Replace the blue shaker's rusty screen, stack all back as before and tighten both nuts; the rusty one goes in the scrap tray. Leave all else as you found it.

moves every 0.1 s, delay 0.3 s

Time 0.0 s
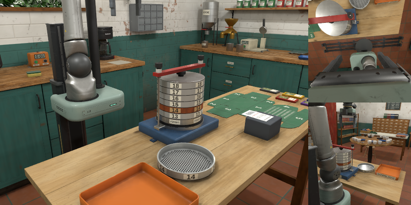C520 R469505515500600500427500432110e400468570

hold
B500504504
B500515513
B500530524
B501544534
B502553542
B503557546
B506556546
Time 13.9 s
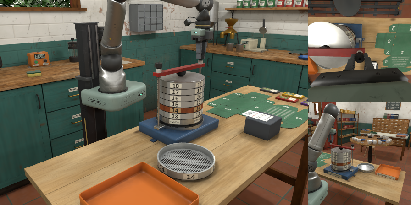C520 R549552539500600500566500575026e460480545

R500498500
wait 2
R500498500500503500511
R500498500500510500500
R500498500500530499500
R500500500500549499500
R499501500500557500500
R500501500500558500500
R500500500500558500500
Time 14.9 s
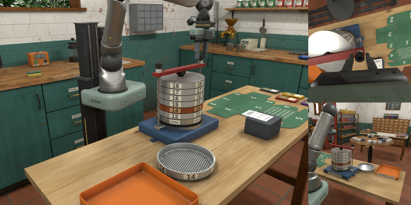C520 R549551539500600500587500550037e460478548

R500499500500559500500
R500500500500559500500
R500500500500559500500
R500500500500558500500e502499506
R500500500500558500500
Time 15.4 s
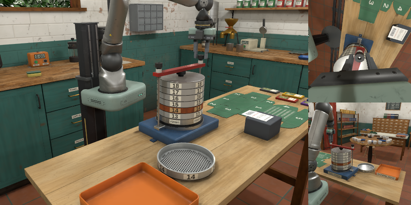C520 R549551539500600500583500444037e462475558

R500500500500559500500
R500500501500559500500
R500500500500559500500
R500500500500558500500
R500500500500558500500
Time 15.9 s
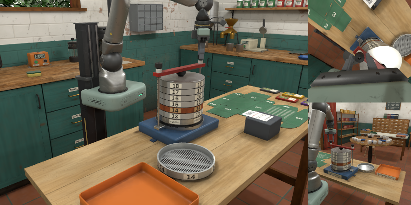C520 R549551539500600500486500401037e463474563

R500500500500559500500
R500500500500559500500
R500500500500559500500
R500500500500558500500
R500500500500558500500
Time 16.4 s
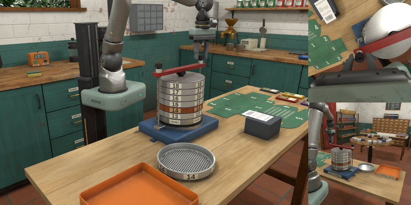C520 R549551539500600500405500470037e465473567

R500500500500559500500e500499502
R500500500500559500500
R500500499500559500500
R500500500500555500500
R500500500499537500500
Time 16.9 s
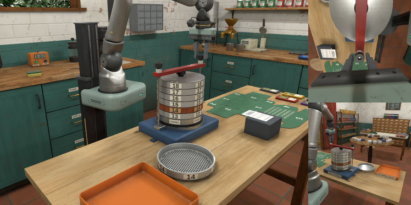C520 R549551539500600500431500573037e466473569

R500500500499518500463
R500500500500506500500
hold
hold
R500500500500496500500
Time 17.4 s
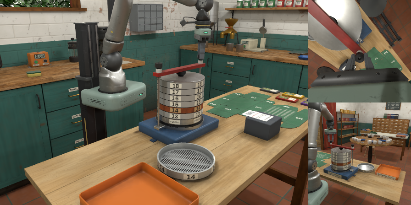C520 R549552539500600500494500600026e467473571

R500499500500476500500
R500499500500455500500
R500499500500447500500
R500499500501445500500
R500499500501444500500
